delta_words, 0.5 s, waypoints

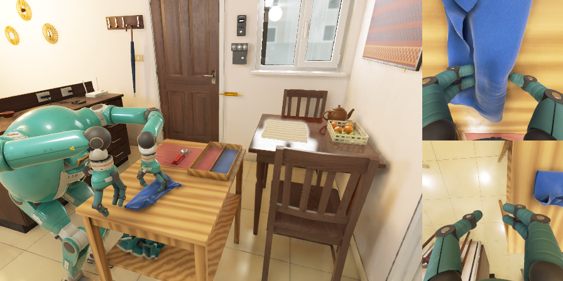R -323 477 593, -1 100 0, 31 0 95, 35, tips 0 -27 146, 12 25 146, -12 25 146. L -262 591 854, 1 100 -1, -94 1 35, 56, tips 0 37 134, 12 -36 136, -12 -37 135. Base. Camera 1356, 0 39 92, 100 1 0

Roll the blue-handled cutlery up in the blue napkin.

R right 0t500500500i500501500m500501500 L down 1 close 6t500496498i500503499m500503499
